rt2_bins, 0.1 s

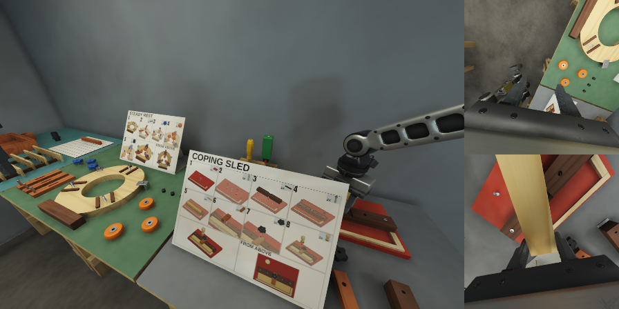R 371 -449 111, -1 0 -100, -96 -29 1, 49. L 450 320 324, 0 0 -100, 87 -49 0, 58. Base. Head -17 29. Camera 127 -27 484, 84 -26 -48, -30 -96 0

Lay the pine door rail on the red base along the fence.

0 133 134 128 128 129 105 164 128 128 128 128 128 128 121 128 128 128 128 128
